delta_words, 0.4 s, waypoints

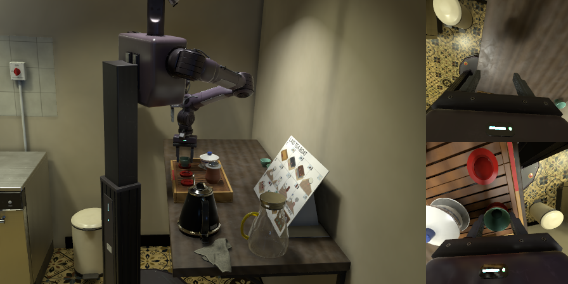R -97 704 1860, 0 100 0, -100 0 4, 54. L -146 589 2170, 0 100 0, 95 0 30, 74. Base. Camera 1640, 2 31 95, 100 -6 0

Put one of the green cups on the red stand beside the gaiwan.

R down 4 tipaway 0 open 15 L right 1 tipaway 0 B500500500
